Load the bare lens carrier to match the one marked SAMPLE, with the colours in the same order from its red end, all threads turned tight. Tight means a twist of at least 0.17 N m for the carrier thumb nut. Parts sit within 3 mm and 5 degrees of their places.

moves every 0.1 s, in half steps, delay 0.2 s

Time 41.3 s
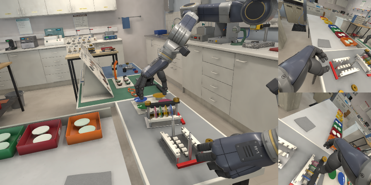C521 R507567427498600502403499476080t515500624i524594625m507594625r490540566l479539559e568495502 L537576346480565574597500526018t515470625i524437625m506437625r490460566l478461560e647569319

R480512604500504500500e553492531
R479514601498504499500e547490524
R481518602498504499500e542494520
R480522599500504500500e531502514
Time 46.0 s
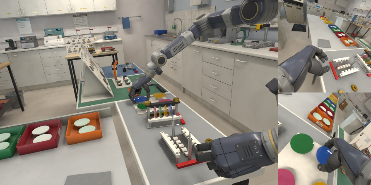C521 R495598482500600500401500484055t515511624i524584625m506577625r490540565l479539559e586510511 L537577346480565574597500526018t515470625i524437625m506437625r490460566l478461560e647569318

Rt500510499i500492500m500493499r500500497l501500497
hold
Rr500500497
Rr500501497l500500498
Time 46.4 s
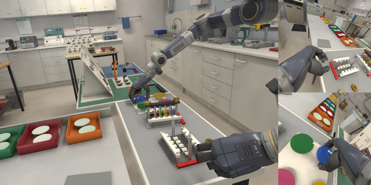C521 R495598482500600500401500484051t515514624i524583625m506576625r490540561l479539555e586510511 L537577346480565574597500526018t515470625i524437625m506437625r490460566l478461560e647569318

R504494500 L504498501499500502500
R504478500e499482502 L510490514489504511500
R505458498498498499500r499501498l500501499e502472505 L517482528480510520500
R512442485490492503500e524484511 L519476535476512523500
